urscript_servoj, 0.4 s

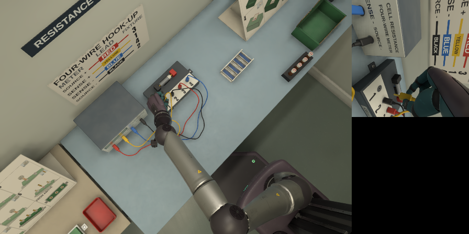R joints -57 53 -56 90 -16 21 17, 656 56 128, 11 -70 -70, 99 15 0, 2, tips 16 35 124, 16 58 125, 7 45 63, -10 43 57, -22 42 51. Torso joints 677. Base. Camera 406 242 1160, 15 -16 -98, -72 -69 0
servoj([-0.9923, 0.9291, -0.9839, 1.5773, -0.2745, 0.3627, 0.2894])
rq_move(250)
set_thumb([0.016, 0.035, 0.124])
set_index([0.016, 0.058, 0.125])
set_middle([0.007, 0.045, 0.063])
set_ring([-0.010, 0.043, 0.057])
set_little([-0.022, 0.042, 0.051])
set_torso([0.677])
set_base([0.000, 0.000, 0.0000])

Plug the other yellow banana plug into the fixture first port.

servoj([-1.0191, 1.1089, -1.0326, 1.5496, -0.2589, 0.3244, 0.3942])
rq_move(254)
set_thumb([0.017, 0.042, 0.122])
set_index([0.017, 0.051, 0.123])
set_ring([-0.010, 0.043, 0.056])
set_base([0.000, 0.000, -0.0002])
